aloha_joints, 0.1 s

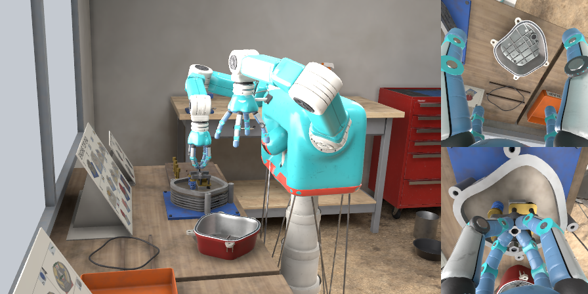R joints 99 40 -85 110 100 -78 -47, 379 -65 963, 0 0 -100, -72 70 0, 9, tips 0 -11 122, 11 0 123, 0 12 123, -12 0 123. L joints 116 81 -76 128 -53 94 -132, 299 240 1139, -1 1 -100, -90 43 1, 126, tips 0 73 123, 73 0 123, 0 -73 123, -73 0 123. Torso joints 426. Base. Camera 600 1528 1469, -18 -95 -26, -98 17 3
[2.018, 1.412, -1.330, 2.240, -0.921, 1.635, -2.307, 1.00, 0.000, 0.073, 0.123, 0.073, 0.000, 0.123, 0.000, -0.073, 0.123, -0.073, 0.000, 0.123, 1.736, 0.690, -1.484, 1.920, 1.746, -1.354, -0.819, 0.07, 0.000, -0.011, 0.122, 0.011, 0.000, 0.123, 0.000, 0.012, 0.123, -0.012, 0.000, 0.123, 0.426, 0.000, 0.000, 0.000]

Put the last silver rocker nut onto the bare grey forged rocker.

[2.019, 1.411, -1.330, 2.240, -0.921, 1.635, -2.307, 1.00, 0.000, 0.073, 0.123, 0.073, 0.000, 0.123, 0.000, -0.073, 0.123, -0.073, 0.000, 0.123, 1.729, 0.690, -1.489, 1.925, 1.729, -1.343, -0.815, 0.00, 0.000, 0.001, 0.116, -0.010, 0.000, 0.111, 0.000, -0.008, 0.112, 0.008, 0.000, 0.112, 0.426, 0.000, 0.000, 0.000]
